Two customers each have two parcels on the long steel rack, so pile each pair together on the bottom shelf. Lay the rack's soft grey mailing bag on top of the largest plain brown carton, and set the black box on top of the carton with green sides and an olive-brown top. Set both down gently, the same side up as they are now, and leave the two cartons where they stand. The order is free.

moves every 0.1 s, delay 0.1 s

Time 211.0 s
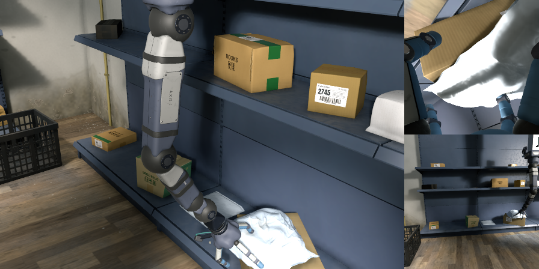C522 R530724549547582534566442548108t500437646i612500631m502561647r387500630e470618504

R495455496503500496500m499500500
R495452497503500496500m499503499
R497461497503500496500i503500497m500505499r498500498
R499480499i504500496m500507499
Rm500509499r498500498
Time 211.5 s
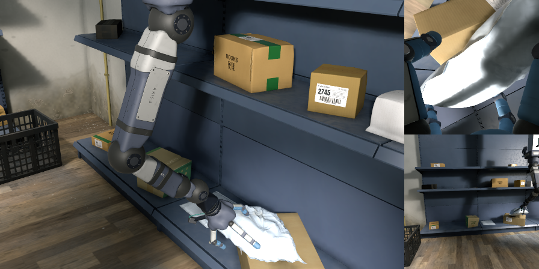C522 R526702546550578537564438546101t500437646i613500631m500554647r386500630e452611493

Ri504500496m500511499
Ri503500496m501512498r498500497
Ri503500496m501513498
Ri503500496m501513498r498499497
Ri501500499m500505500r499499499
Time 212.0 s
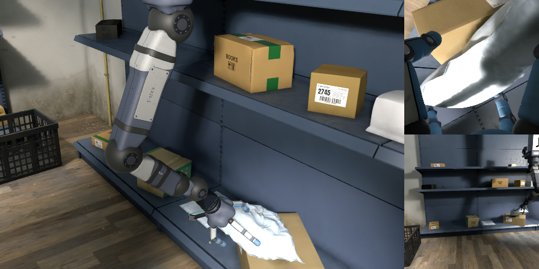C522 R527701546550578537563437546105t500437646i615500629m500558647r386501629e451611493

Rt500495502i496499504m500508501r503499503
Rt500489502i486499510m500516501r513500510
Rt500481501i477499515m500525500r523500514
Rt500483499i475500514m500525498r525500514
hold
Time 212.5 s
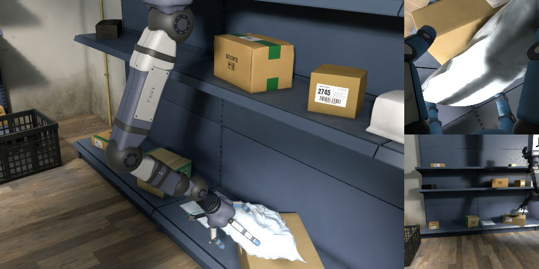C522 R527701546550578537563437546124t500425648i604501638m500565650r394501636e451611493

Rt500495499i487498505m500517496r516499508
Ri488497504m500518494r516498507
Ri490497503m498519493r515498506
Ri492499502m498517493r513500505
R499498501t500501500i499500501m498514494r509500504
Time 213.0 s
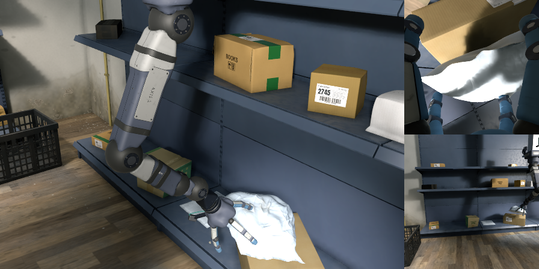C522 R527701546551578537563437546150t500413647i585499647m501582648r413499646e451611493

R501496504503500500500i503501500m498513494
R504491511506502501500m497513494r506500503
R505484521509504503500i502501499m497512494r503500501
R505478527511505505500
R502472534513506507500m499511495r500501500
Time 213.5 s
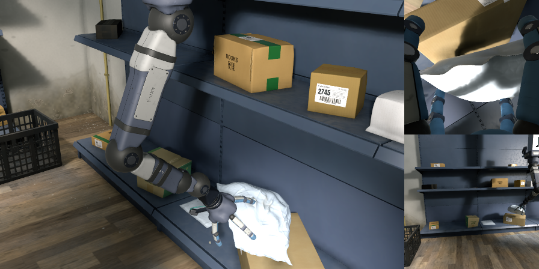C522 R528697551549577541567437540150t500414647i585500647m500586646r419499649e452611493

R498466541515507509500r500501500
R494462546517507511500r500501500
R487458547518508514500m500509495r500501499
R479455547518508516500r500501499
R472454544517508518500m501508496r500501500
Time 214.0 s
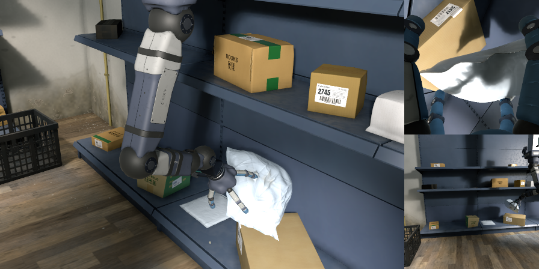C522 R525678573539574555583446513150t500414647i586500646m498588646r416500647e462613488

R466454539515507519500m502508496
R463456533514506519500m503506497
R463460526512506518500m504505498r500501500
R465465519509505516500m505504498r499500500
R470471513507503514500m506503499
